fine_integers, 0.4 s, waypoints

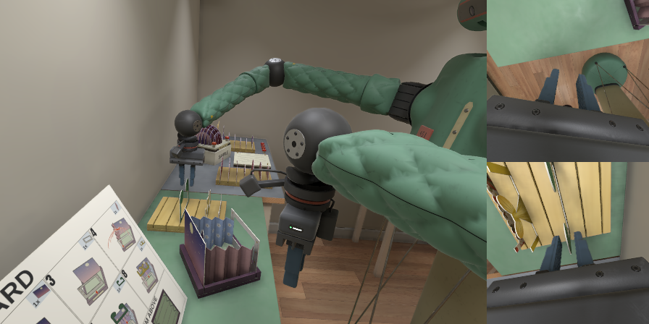R 827 -216 114, 0 0 -100, 100 -3 0, 22. L 577 334 223, 0 0 -100, -43 -90 0, 30. Camera 694 681 519, -6 -94 -33, -100 3 8
82745,-21586,11361,22501,21919,29,2226,57739,33355,22332,30638,-6946,-4,3004

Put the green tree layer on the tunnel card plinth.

82753,-21618,11443,22526,21936,66,26,57734,33341,22341,30640,-6944,6,3004
